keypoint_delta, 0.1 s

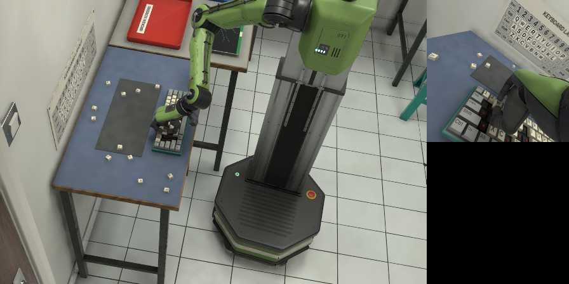R -24 1475 1173, -2 100 0, -99 -2 13, 5, tips 18 32 107, 18 59 108, 6 45 63, -10 42 56. Base. Camera 1517, 8 79 61, 99 -10 0

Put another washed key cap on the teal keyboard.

R499509500498500502508501500t500503498i501495498m500500500r500500500 B500500500
